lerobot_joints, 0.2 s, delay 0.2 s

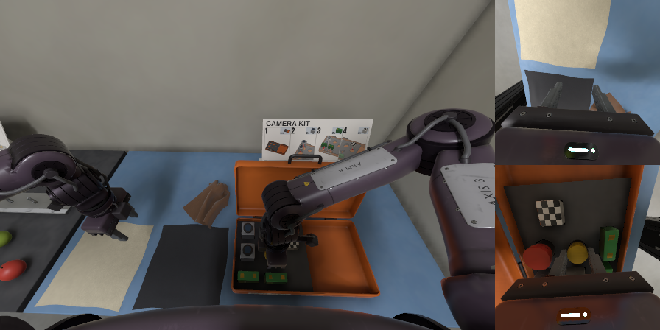R joints 93 23 -118 126 -67 -13 100, 290 -73 64, 0 -1 -100, -100 0 0, 39. L joints 122 85 -128 127 -84 -1 41, 343 350 152, 0 0 -100, 100 -1 0, 59. Torso joints 803. Base. Head 0 49. Camera 133 2 661, 66 0 -75, 0 -100 0
{"right_j1.pos": 93.4, "right_j2.pos": 23.1, "right_j3.pos": -117.6, "right_j4.pos": 126.4, "right_j5.pos": -67.0, "right_j6.pos": -12.8, "right_j7.pos": 99.8, "right_grip.pos": 35, "left_j1.pos": 122.4, "left_j2.pos": 84.9, "left_j3.pos": -127.6, "left_j4.pos": 127.1, "left_j5.pos": -83.7, "left_j6.pos": -1.2, "left_j7.pos": 40.6, "left_grip.pos": 53, "t1.pos": 803.2, "forward.pos": 0.0, "left.pos": 0.0, "turn_left.pos": 0.0, "pan.pos": -0.1, "tilt.pos": 48.7}

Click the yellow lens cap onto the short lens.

{"right_j1.pos": 93.0, "right_j2.pos": 23.0, "right_j3.pos": -117.9, "right_j4.pos": 126.0, "right_j5.pos": -66.6, "right_j6.pos": -13.3, "right_j7.pos": 99.4, "right_grip.pos": 27, "left_j1.pos": 122.4, "left_j2.pos": 84.9, "left_j3.pos": -127.5, "left_j4.pos": 127.0, "left_j5.pos": -83.7, "left_j6.pos": -1.1, "left_j7.pos": 40.6, "left_grip.pos": 53, "t1.pos": 803.1, "forward.pos": 0.2, "left.pos": 0.0, "turn_left.pos": 0.0, "pan.pos": 0.0, "tilt.pos": 48.8}
